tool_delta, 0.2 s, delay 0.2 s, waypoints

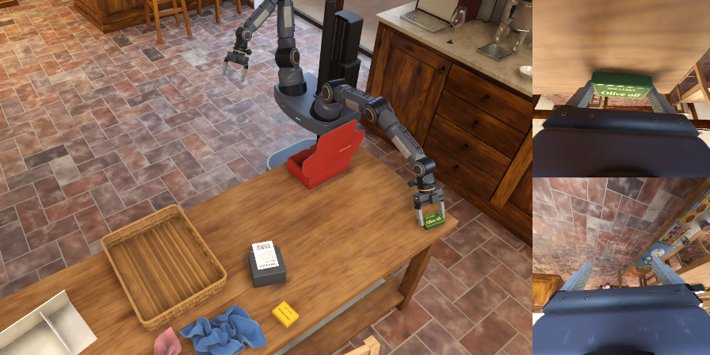R -180 1198 1958, -28 85 -45, 85 0 -53, 110. L 679 1343 1100, 22 82 -53, 92 0 38, 95. Base. Camera 2112, 0 71 71, 100 0 0

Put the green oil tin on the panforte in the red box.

R500500500499499500500 L496500492500501499496 B499500500
